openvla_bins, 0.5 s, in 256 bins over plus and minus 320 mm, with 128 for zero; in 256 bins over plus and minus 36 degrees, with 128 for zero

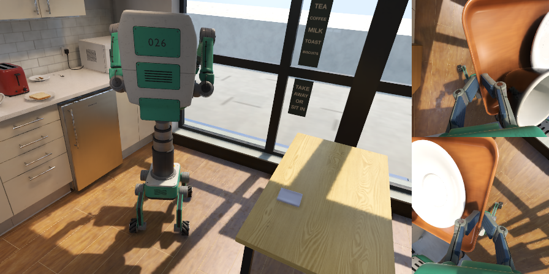R -138 -464 2308, -40 81 43, 92 36 18, 5. L -433 -481 2302, 29 85 44, 96 -25 -14, 5. Base. Camera 924, 6 -88 -47

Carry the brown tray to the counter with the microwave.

128 128 128 128 128 128 1 128 128 128 128 128 128 0 166 155 193
